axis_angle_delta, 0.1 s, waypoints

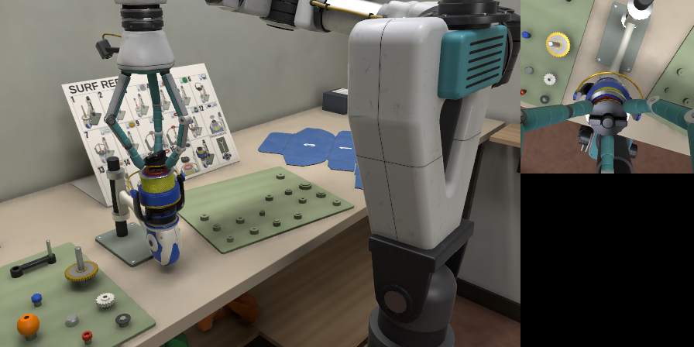R 401 155 211, -1 0 -100, -22 -98 0, 39, tips 0 -25 199, 23 13 199, -22 13 199. Camera -204 550 486, 63 -67 -39, -73 -69 1

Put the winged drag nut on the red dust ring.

position: 0.0 0.0 -0.7; rotation: -0.08 -0.06 -0.99 0.1; gripper: 2.4; thumb: 0.0 0.8 -0.2; index: -1.1 -0.7 -0.3; middle: 1.4 -0.7 -0.4
